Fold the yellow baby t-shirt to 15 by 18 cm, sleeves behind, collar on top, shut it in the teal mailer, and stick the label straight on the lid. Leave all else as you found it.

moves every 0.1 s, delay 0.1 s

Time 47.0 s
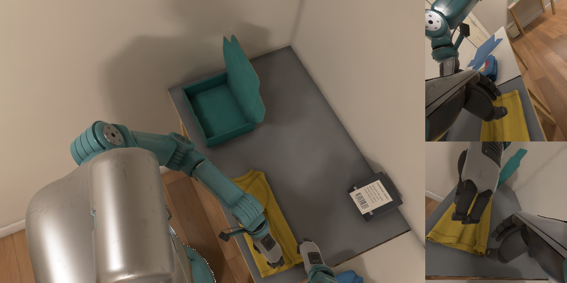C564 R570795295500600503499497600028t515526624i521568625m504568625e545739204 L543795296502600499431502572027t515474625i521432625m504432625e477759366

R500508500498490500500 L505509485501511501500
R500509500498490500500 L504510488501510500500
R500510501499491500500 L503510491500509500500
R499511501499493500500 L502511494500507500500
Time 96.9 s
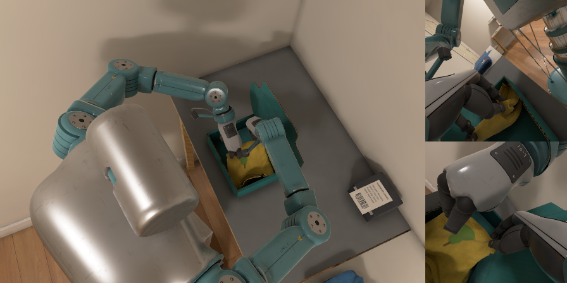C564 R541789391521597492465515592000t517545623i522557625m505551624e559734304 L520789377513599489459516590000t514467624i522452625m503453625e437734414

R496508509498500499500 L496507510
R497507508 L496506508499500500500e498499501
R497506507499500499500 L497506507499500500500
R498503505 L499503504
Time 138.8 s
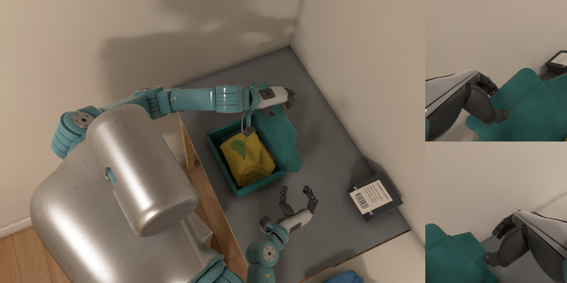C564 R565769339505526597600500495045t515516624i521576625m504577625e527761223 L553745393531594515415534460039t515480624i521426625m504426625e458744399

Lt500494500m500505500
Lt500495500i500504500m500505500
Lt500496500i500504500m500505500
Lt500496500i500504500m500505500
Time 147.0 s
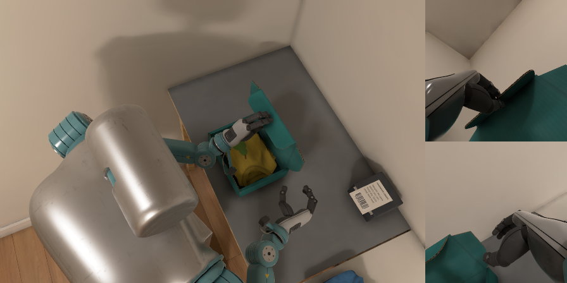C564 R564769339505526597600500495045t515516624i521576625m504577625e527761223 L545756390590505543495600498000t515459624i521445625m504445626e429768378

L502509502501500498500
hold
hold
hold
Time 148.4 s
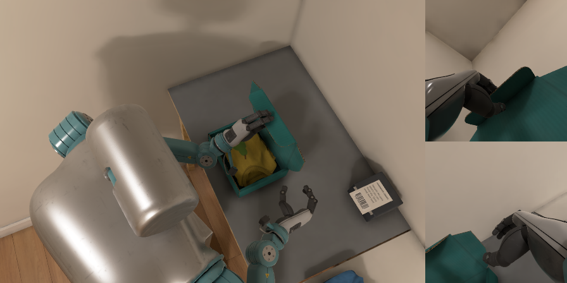C564 R565769339505526597600500495045t515516624i521576625m504577625e527761223 L545755390590502543498600500020t515468624i521433626m504433626e431768379

L499496500t500517500i500482499m501480497
L499497500i500494501m500490500
L500497500i501501502m499498502
L500498500i500504502m499504502
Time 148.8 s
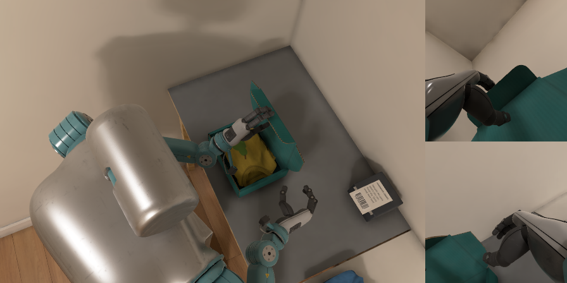C564 R565769339505526597600500495045t515516624i521576625m504577625e527761223 L545754390590502543498600499062t515488625i521411624m505412623e430768379

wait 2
Li500501500
hold
L499499500
L498496500
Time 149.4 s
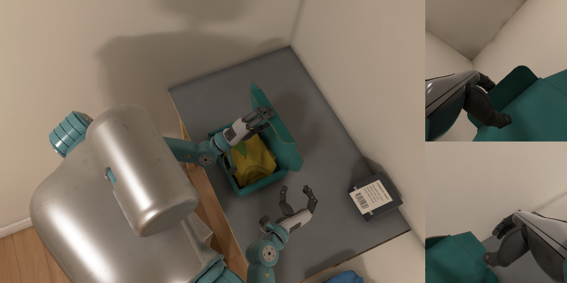C564 R565769339505526597600500495045t515516624i521576625m504577625e527761223 L545753390590502543498600499060t515491624i521416626m504416625e430768379

L497493499
L494494498
L491496497
L489498497
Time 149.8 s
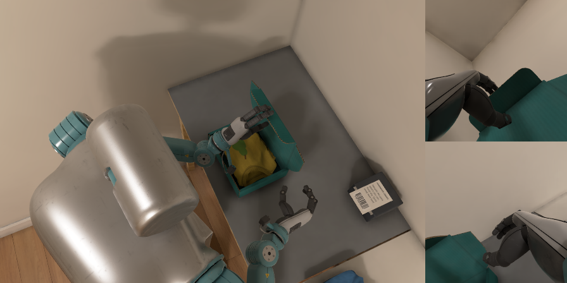C564 R565769339505526597600500495045t515516624i521576625m504577625e527761223 L543751389590502543498600499060t515491624i521416626m504416625e428768379

L490499498
L494499499
hold
hold
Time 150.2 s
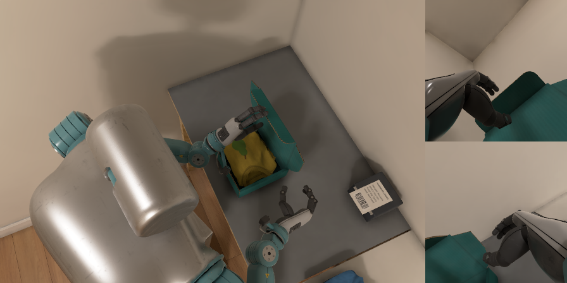C564 R565769339505526597600500495045t515516624i521576625m504577625e527761223 L539750388590502543498600499060t515491624i521416626m504416625e424768379

B499500500
B490502500
B476504500
B464506499
B460507499
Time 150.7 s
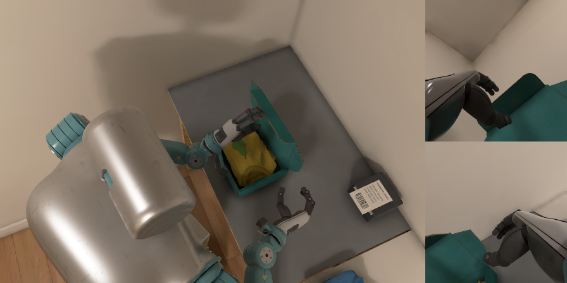C564 R561769337505526596600500495045t515516624i521576625m504577625e523761221 L536751386590503543498600499060t515491624i521416626m504416625e420768376

B466506500
B481503500
hold
hold
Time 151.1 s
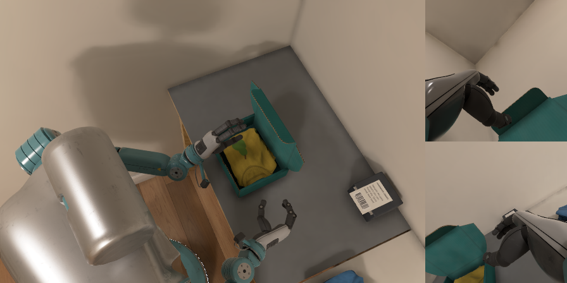C564 R548768328505525597600500495045t515516624i521576625m504577625e511761213 L523750377590502543498600499060t515491624i521416626m504416625e408768368

hold
hold
hold
hold
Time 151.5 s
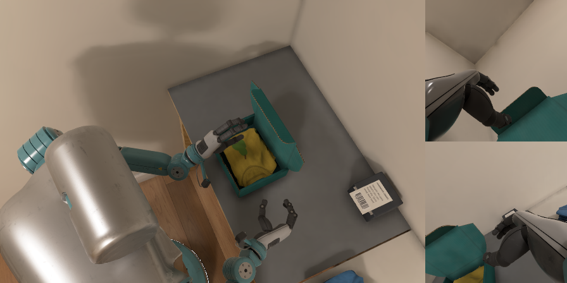C564 R549769329505526597600500495045t515516624i521576625m504577625e511761213 L524750378590502543498600499060t515491624i521416626m504416625e409768369

hold
hold
R501499501 L498500503497501501500t500497500i500502500m500503500
R502499503499500500500 L497500506495502502500t500495500i500504500m500505500
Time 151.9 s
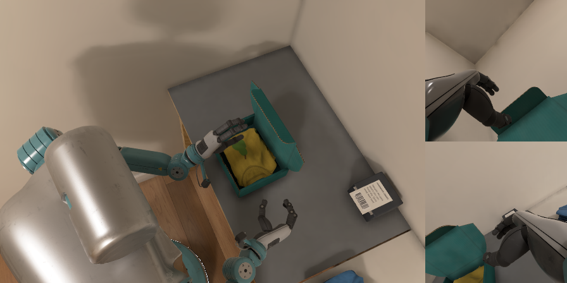C564 R549769329505526597600500495045t515516624i521576625m504577625e511761213 L524750378590502543498600499060t515491624i521416626m504416625e409768369

R502499504 L496501509493502502500m500505500
R503498503499500500500 L496501510492502502500t500496500i500504500m500505500
R503498503499500500500 L496500510492503502500t500500499i500501500m500501500
R503498504499500500500 L496501511491503503500t500496500i500503500m500501500
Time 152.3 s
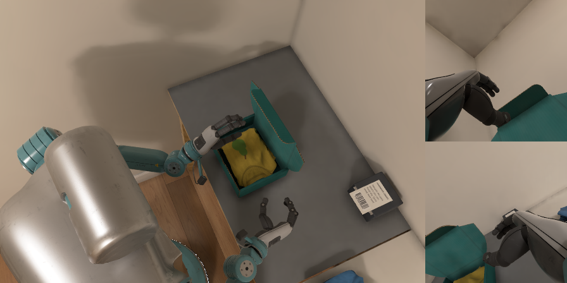C564 R550768330505527596600500495045t515516624i521576625m504577625e513762214 L523751381591509539495599490051t515486625i521420626m504421625e406767369

R504498505499500500500 L496501512490503503500t500499500m500501500
R504498505498500500500 L496501513490503503500t500497500
R504498505 L496502514489503503500t500492499i500506499m500504499
R504498506499500500500 L495502514488504504500t500498500i500502500m500501500
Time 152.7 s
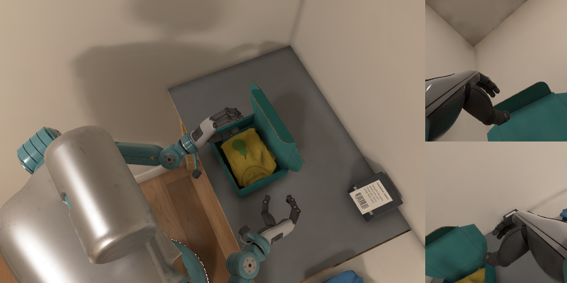C564 R552768332505529596600500495045t515516624i521576625m504577625e516762216 L521751386593518533490597476047t515484624i521422626m504422625e402766371

R504498506498500500500 L495501515488504504500t500501500i501500500
R504497506 L496501516488504504500
R504497506498499500500 L496502516487504504500i500498500
R505498506 L496502516486504504500
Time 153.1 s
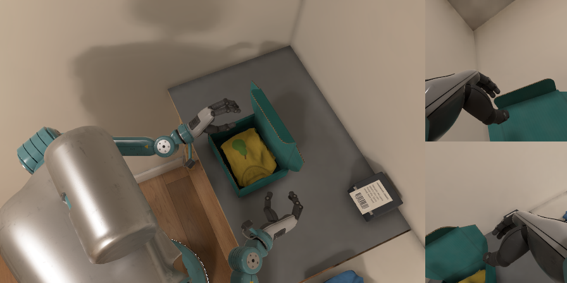C564 R553767334505531595600500495045t515516624i521576625m504577625e519762219 L519753392593529523482590460043t515482624i521424626m504424625e398765373

R505498506498500500500 L497502516486504504500
R505498507498500500500 L497502516486504504500
R505497507498500500500 L497503517486504504500
R505497507498500500500e511498508 L498503517486505505500
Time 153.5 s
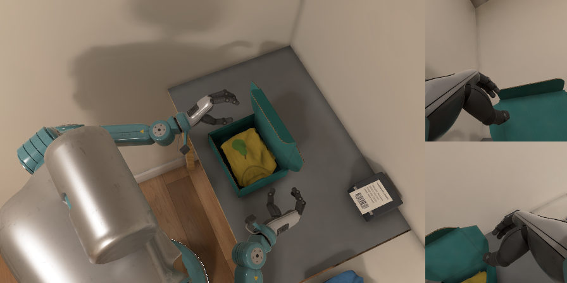C564 R555766337504533594600500496045t515516624i521576625m504577625e522762222 L518754398592538510474578444045t515483624i521423625m504424625e395761378

R505498507498500500500 L498503517485505505500
R506498507 L498503518485505505500
R505498507499500500500 L499504519485505505500
R505497508498500500500 L501504520486504504500
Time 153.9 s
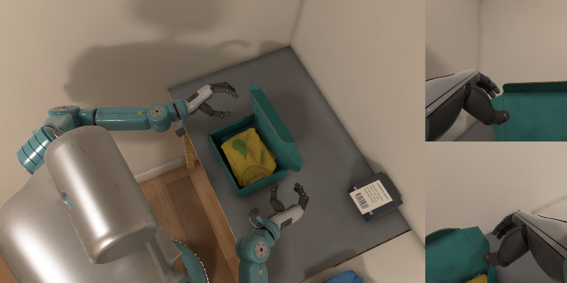C564 R558765340504536593600500496045t515516624i521576625m504577625e526762226 L517756405589545494464562431045t515483624i521423625m504424625e393752389

R506498508 L502505522486504504500
R506498507498500500500 L504506523485505505500
R505498507 L505505524485505505500
R505498507499499500500 L506504522487504504500
